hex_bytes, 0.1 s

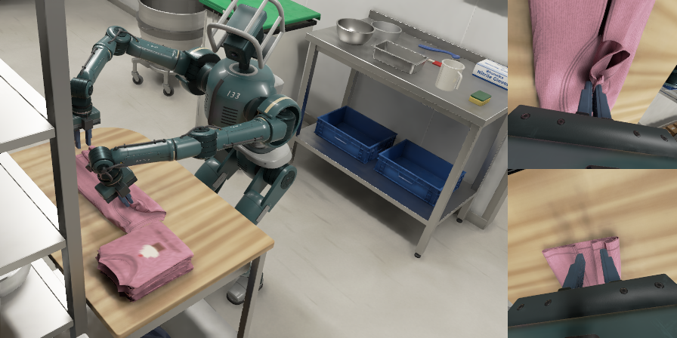R -441 1035 1482, -1 100 -2, 72 2 69, 27. L -242 1059 1233, 29 91 29, 66 -41 63, 4. Base. Camera 1892, 8 58 81, 99 -14 0

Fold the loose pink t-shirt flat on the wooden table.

7FF80D860800800800C09800800800800800800F96800800800
